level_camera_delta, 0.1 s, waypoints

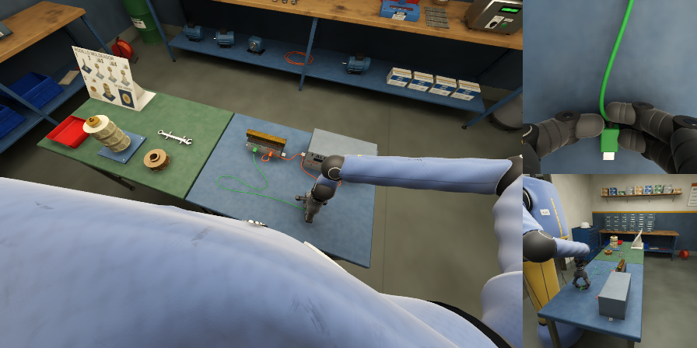R 228 862 237, 0 100 0, 21 0 98, 7, tips 0 -18 158, 15 5 159, -15 19 160. Base. Camera 864, 0 89 45, 100 0 0

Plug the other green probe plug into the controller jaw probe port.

R500460500500500500493t500507496i500495497m500491497 B500500500
